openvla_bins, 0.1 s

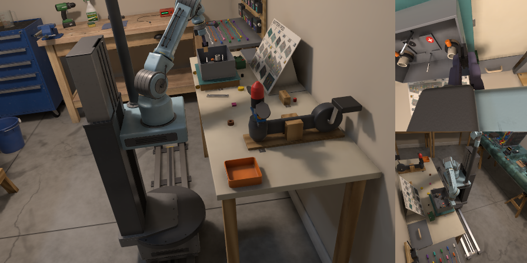R 43 -512 1863, 28 81 52, -9 -52 85, 11. Base. Camera 1539, -11 -85 -52

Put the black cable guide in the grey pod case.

129 130 129 128 128 128 1 128 128 128
